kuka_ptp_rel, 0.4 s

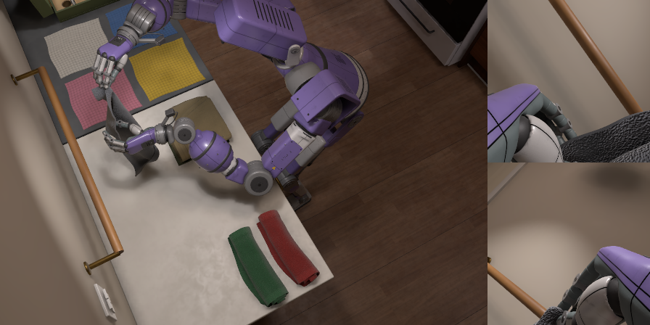R joints 120 44 -53 97 65 -41 24, 643 -82 1287, 64 46 -62, 51 35 79, 0, tips 14 39 125, 20 55 126, 4 53 128, -13 47 122. L joints 82 13 -40 99 -1 -50 128, 687 -38 1136, 57 -82 0, -82 -57 0, 23, tips 15 -28 124, 21 -68 125, 4 -64 125, -13 -65 122. Torso joints 376. Base. Camera 666 801 2415, -20 -39 -90, -89 46 0

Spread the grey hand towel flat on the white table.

L: PTP_REL {A1 -0.22, A2 -0.16, A3 0.01, A4 0.46, A5 -0.25, A6 -0.39, A7 -0.01}
L: GRIP(10.0)
L: SET_thumb({thumb_x 0.1, thumb_y -5.9, thumb_z 0.0})
L: SET_index({index_x 0.0, index_y 3.2, index_z 0.0})
L: SET_middle({middle_x 0.0, middle_y 6.1, middle_z 0.1})
L: SET_ring({ring_x 0.0, ring_y 6.1, ring_z 0.0})
